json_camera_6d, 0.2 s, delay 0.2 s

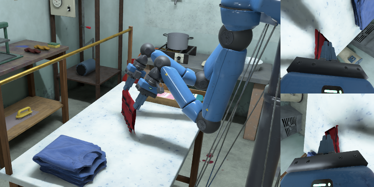R -71 -28 1609, -48 84 23, 83 37 41, 2. L -15 57 1415, -50 84 23, -82 -38 -42, 2. Base. Camera 759, 5 -92 -39
{"right": {"position": [-0.071, -0.028, 1.609], "rotation": [-0.262, -0.391, 0.882, 0.835, 0.367, 0.410], "gripper": 0.002}, "left": {"position": [-0.015, 0.057, 1.415], "rotation": [0.263, 0.395, -0.880, -0.824, -0.382, -0.418], "gripper": 0.002}, "base": [0.000, 0.000, 0.000]}

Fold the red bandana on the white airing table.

{"right": {"position": [-0.045, -0.009, 1.626], "rotation": [-0.262, -0.389, 0.883, 0.829, 0.377, 0.412], "gripper": 0.000}, "left": {"position": [0.011, 0.075, 1.432], "rotation": [0.263, 0.390, -0.882, -0.828, -0.377, -0.414], "gripper": 0.000}, "base": [0.000, 0.000, 0.000]}
